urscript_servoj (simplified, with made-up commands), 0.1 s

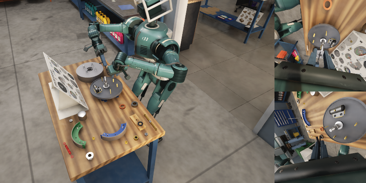R joints 88 34 -74 108 -75 62 -106, 414 32 234, 0 69 -72, -3 -72 -69, 4. L joints 116 62 -103 112 127 -70 136, 406 169 232, 0 -54 -84, 100 0 -1, 22. Torso joints 386. Base. Camera 767 1065 947, -38 -64 -67, -87 50 1
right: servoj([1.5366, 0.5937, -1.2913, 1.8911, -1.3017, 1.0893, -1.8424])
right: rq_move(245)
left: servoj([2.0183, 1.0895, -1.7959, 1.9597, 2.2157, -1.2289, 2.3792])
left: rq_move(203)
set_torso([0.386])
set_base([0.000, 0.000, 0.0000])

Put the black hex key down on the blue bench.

right: servoj([1.5241, 0.6041, -1.2803, 1.9028, -1.2956, 1.0781, -1.8670])
right: rq_move(254)
left: servoj([1.9428, 1.0343, -1.7466, 1.9608, 2.2791, -1.0784, 2.3825])
set_base([0.000, 0.000, 0.0001])
